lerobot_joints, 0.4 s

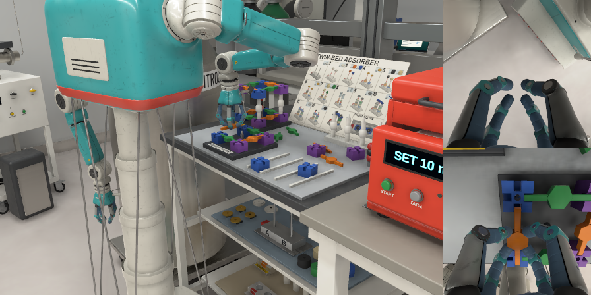R joints 63 36 -83 113 -116 81 61, 337 -108 937, 2 0 -100, -86 -50 -2, 25, tips 0 -19 122, 19 0 122, 0 19 122, -19 0 122. L joints 6 30 -89 50 -163 21 -15, 82 341 532, 0 0 -100, 0 -100 0, 20, tips 0 17 123, 17 0 123, 0 -17 123, -17 0 123. Torso joints 590. Base. Camera -755 -1005 1361, 71 62 -34, 64 -76 -4
{"right_j1.pos": 63.1, "right_j2.pos": 36.0, "right_j3.pos": -83.3, "right_j4.pos": 113.1, "right_j5.pos": -116.1, "right_j6.pos": 80.5, "right_j7.pos": 61.2, "right_grip.pos": 20, "right_thumb_x.pos": 0.0, "right_thumb_y.pos": -18.7, "right_thumb_z.pos": 121.9, "right_index_x.pos": 19.4, "right_index_y.pos": 0.0, "right_index_z.pos": 121.7, "right_middle_x.pos": 0.0, "right_middle_y.pos": 19.4, "right_middle_z.pos": 121.9, "right_ring_x.pos": -18.6, "right_ring_y.pos": 0.0, "right_ring_z.pos": 122.1, "left_j1.pos": 5.8, "left_j2.pos": 30.0, "left_j3.pos": -89.0, "left_j4.pos": 50.1, "left_j5.pos": -162.9, "left_j6.pos": 20.9, "left_j7.pos": -15.1, "left_grip.pos": 16, "left_thumb_x.pos": 0.0, "left_thumb_y.pos": 16.8, "left_thumb_z.pos": 123.1, "left_index_x.pos": 16.8, "left_index_y.pos": 0.0, "left_index_z.pos": 123.2, "left_middle_x.pos": 0.0, "left_middle_y.pos": -16.5, "left_middle_z.pos": 123.2, "left_ring_x.pos": -16.8, "left_ring_y.pos": 0.0, "left_ring_z.pos": 123.2, "t1.pos": 590.2, "forward.pos": 0.0, "left.pos": 0.0, "turn_left.pos": 0.0}

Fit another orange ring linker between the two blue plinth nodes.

{"right_j1.pos": 62.3, "right_j2.pos": 35.4, "right_j3.pos": -84.1, "right_j4.pos": 112.0, "right_j5.pos": -117.6, "right_j6.pos": 79.9, "right_j7.pos": 61.1, "right_grip.pos": 7, "right_thumb_x.pos": 0.0, "right_thumb_y.pos": -1.7, "right_thumb_z.pos": 112.8, "right_index_x.pos": -5.2, "right_index_y.pos": 0.0, "right_index_z.pos": 107.6, "right_middle_x.pos": 0.0, "right_middle_y.pos": -5.2, "right_middle_z.pos": 107.9, "right_ring_x.pos": 6.4, "right_ring_y.pos": 0.0, "right_ring_z.pos": 107.1, "left_j1.pos": 5.8, "left_j2.pos": 30.0, "left_j3.pos": -89.0, "left_j4.pos": 50.1, "left_j5.pos": -162.9, "left_j6.pos": 20.9, "left_j7.pos": -15.1, "left_grip.pos": 16, "left_thumb_x.pos": 0.0, "left_thumb_y.pos": 16.9, "left_thumb_z.pos": 123.1, "left_index_x.pos": 17.1, "left_index_y.pos": 0.0, "left_index_z.pos": 123.3, "left_middle_x.pos": 0.0, "left_middle_y.pos": -16.4, "left_middle_z.pos": 123.5, "left_ring_x.pos": -17.1, "left_ring_y.pos": 0.0, "left_ring_z.pos": 123.3, "t1.pos": 590.2, "forward.pos": -0.1, "left.pos": 0.0, "turn_left.pos": 0.0}
